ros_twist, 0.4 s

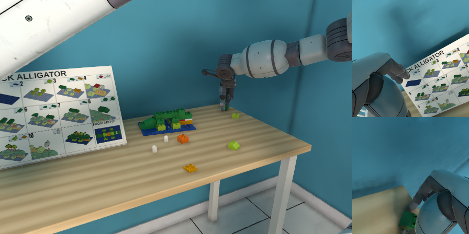R 790 -434 764, 2 -3 -100, 52 -86 3, 29, tips 21 23 153, 22 92 154, 9 54 93. L 637 451 1133, 0 0 -100, -100 0 0, 119, tips 21 14 152, 30 -130 154, 6 -130 154. Base. Camera -151 461 1199, 78 -50 -37, -53 -85 1

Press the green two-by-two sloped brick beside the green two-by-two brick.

right_twist: {linear: {x: 0.001, y: 0.000, z: -0.004}, angular: {x: 0.00, y: 0.00, z: 0.00}}
right_gripper: {position: 0.021}
right_thumb: {thumb_x: 0.000, thumb_y: 0.016, thumb_z: 0.000}
right_index: {index_x: 0.000, index_y: -0.014, index_z: -0.001}
right_middle: {middle_x: 0.000, middle_y: 0.000, middle_z: 0.000}
left_twist: {linear: {x: 0.000, y: 0.000, z: 0.000}, angular: {x: 0.00, y: 0.00, z: 0.00}}
left_gripper: {position: 0.119}
left_thumb: {thumb_x: 0.000, thumb_y: 0.000, thumb_z: 0.000}
left_index: {index_x: 0.000, index_y: 0.000, index_z: 0.000}
left_middle: {middle_x: 0.000, middle_y: 0.000, middle_z: 0.000}
cmd_vel: {linear: {x: 0.000, y: 0.000}, angular: {z: 0.000}}
